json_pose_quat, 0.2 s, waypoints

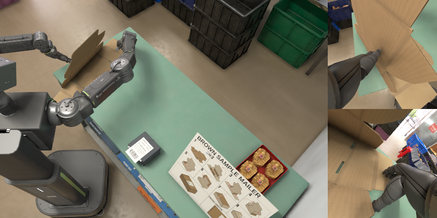R 645 -377 819, -6 -5 -100, 84 53 -8, 81, tips 12 -10 103, 18 89 104, 3 89 105, -10 90 102, -23 87 86. L 429 -78 912, -59 -1 -81, -67 57 48, 25, tips 45 -87 62, 22 -120 81, 4 -129 86, -15 -122 82, -34 -103 72. Base. Camera -458 -537 2084, 48 -5 -88, -4 -100 4
{"right": {"position": [0.645, -0.377, 0.819], "rotation": [0.015, -0.483, -0.875, 0.039], "gripper": 0.081, "thumb": [0.012, -0.010, 0.103], "index": [0.018, 0.089, 0.104], "middle": [0.003, 0.089, 0.105], "ring": [-0.010, 0.090, 0.102], "little": [-0.023, 0.087, 0.086]}, "left": {"position": [0.429, -0.078, 0.912], "rotation": [0.278, 0.443, -0.841, -0.138], "gripper": 0.025, "thumb": [0.045, -0.087, 0.062], "index": [0.022, -0.120, 0.081], "middle": [0.004, -0.129, 0.086], "ring": [-0.015, -0.122, 0.082], "little": [-0.034, -0.103, 0.072]}, "base": [0.000, 0.000, 0.000]}

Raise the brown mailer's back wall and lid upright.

{"right": {"position": [0.640, -0.379, 0.801], "rotation": [0.034, -0.481, -0.874, 0.063], "thumb": [0.013, -0.011, 0.104], "middle": [0.002, 0.085, 0.108], "little": [-0.023, 0.088, 0.085]}, "left": {"position": [0.413, -0.103, 0.901], "rotation": [0.281, 0.445, -0.839, -0.138], "gripper": 0.026, "thumb": [0.050, -0.085, 0.062]}}
